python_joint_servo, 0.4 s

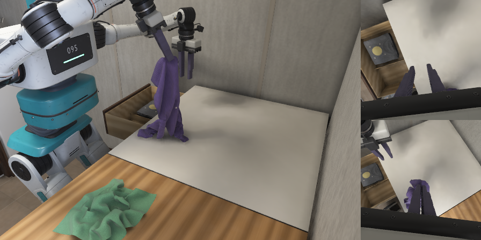R joints 118 2 -82 80 -78 82 36, 450 134 1131, 29 31 -91, 73 -68 0, 4. L joints 79 70 -61 105 -89 109 108, 416 382 968, 0 0 -100, 96 -28 0, 35. Torso joints 321. Base. Camera 841 -700 1417, -33 79 -51, 92 38 -1
right.servo_j([2.060, 0.034, -1.437, 1.398, -1.357, 1.431, 0.620])
right.gripper.move(0.004)
left.servo_j([1.373, 1.224, -1.065, 1.840, -1.549, 1.899, 1.885])
left.gripper.move(0.035)
torso.move(0.321)
base.move(0.000, 0.000, 0.000)

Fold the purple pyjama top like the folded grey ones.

right.servo_j([2.053, 0.074, -1.438, 1.446, -1.356, 1.431, 0.632])
right.gripper.move(0.001)
left.servo_j([1.374, 1.222, -1.065, 1.841, -1.549, 1.900, 1.887])
